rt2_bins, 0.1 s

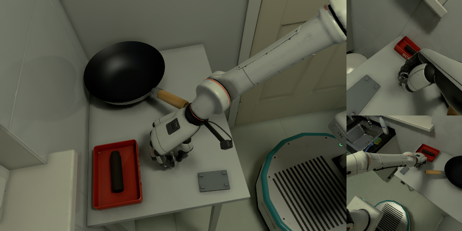R 695 -166 831, 0 0 -100, 100 -8 0, 7, tips 21 51 176, 34 79 178, 9 80 178, -14 58 83, -30 58 75. Base. Camera 753 179 1611, -12 -53 -84, -94 33 -8

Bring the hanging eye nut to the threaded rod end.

0 128 128 135 129 127 127 255 128 128 128 128 128 128 128 128 128 128 128 128 128 128 128 128 128 128
